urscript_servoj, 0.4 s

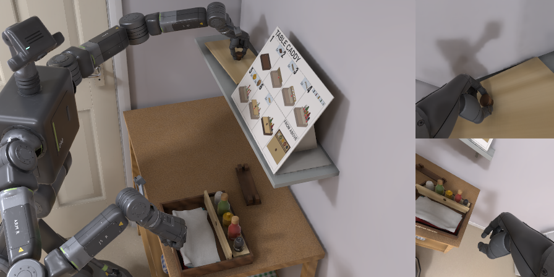R joints 40 59 -34 120 59 -78 34, 438 -254 250, -6 7 -100, 98 21 -5, 3, tips 15 34 124, 16 60 125, 7 44 74, -10 40 66, -21 39 60. L joints 97 61 -84 59 -118 74 -138, 570 592 364, 0 0 -100, -73 -68 0, 8, tips 17 -30 124, 19 -60 126, 6 -45 63, -10 -42 56, -22 -42 51. Torso joints 395. Base. Camera 623 -1235 1468, -7 76 -64, 99 11 2
servoj([0.7034, 1.0366, -0.6009, 2.0902, 1.0320, -1.3640, 0.5977]) # right
rq_move(248) # right
set_thumb([0.015, 0.034, 0.124]) # right
set_index([0.016, 0.060, 0.125]) # right
set_middle([0.007, 0.044, 0.074]) # right
set_ring([-0.010, 0.040, 0.066]) # right
set_little([-0.021, 0.039, 0.060]) # right
servoj([1.6877, 1.0587, -1.4617, 1.0221, -2.0527, 1.2875, -2.4161]) # left
rq_move(234) # left
set_thumb([0.017, -0.030, 0.124]) # left
set_index([0.019, -0.060, 0.126]) # left
set_middle([0.006, -0.045, 0.063]) # left
set_ring([-0.010, -0.042, 0.056]) # left
set_little([-0.022, -0.042, 0.051]) # left
set_torso([0.395])
set_base([0.000, 0.000, 0.0000])

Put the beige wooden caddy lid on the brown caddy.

servoj([0.7025, 1.0376, -0.6005, 2.0909, 1.0323, -1.3635, 0.5979]) # right
rq_move(247) # right
set_index([0.015, 0.060, 0.126]) # right
set_little([-0.021, 0.039, 0.059]) # right
servoj([1.7198, 1.0708, -1.4533, 1.0491, -2.0548, 1.3304, -2.4190]) # left
rq_move(255) # left
set_thumb([0.022, -0.054, 0.115]) # left
set_index([0.020, -0.036, 0.115]) # left
set_ring([-0.010, -0.043, 0.056]) # left
set_little([-0.021, -0.041, 0.051]) # left
set_base([0.000, 0.000, -0.0001])
